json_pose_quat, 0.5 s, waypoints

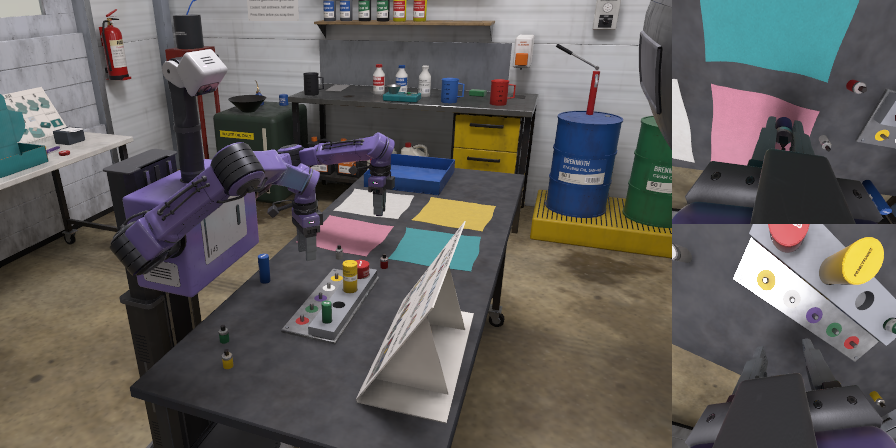R 285 156 127, 0 0 -100, 71 -71 0, 52. L 384 507 132, 0 0 -100, 2 -100 0, 23. Base. Camera 893 -1098 817, -35 85 -40, 93 37 -2
{"right": {"position": [0.285, 0.156, 0.127], "rotation": [0.001, 0.924, 0.383, 0.001], "gripper": 0.052}, "left": {"position": [0.384, 0.507, 0.132], "rotation": [0.002, 1.000, 0.008, 0.001], "gripper": 0.023}, "base": [0.000, 0.000, 0.000]}

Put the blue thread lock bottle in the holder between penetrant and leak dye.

{"right": {"position": [0.279, 0.163, 0.127], "rotation": [-0.001, 0.920, 0.392, 0.002], "gripper": 0.055}, "left": {"position": [0.384, 0.507, 0.133], "gripper": 0.000}}
